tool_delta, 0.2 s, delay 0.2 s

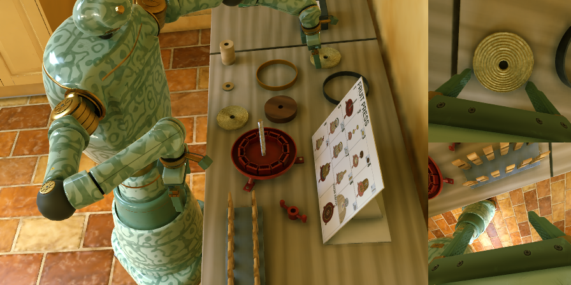R -242 1181 912, 0 100 2, -11 2 -99, 110. L 198 1467 1718, 15 99 -1, -7 0 -100, 110. Base. Camera 1489, -10 74 67, 99 13 0

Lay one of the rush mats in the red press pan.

R500500500500500500500 L504501509500500500487
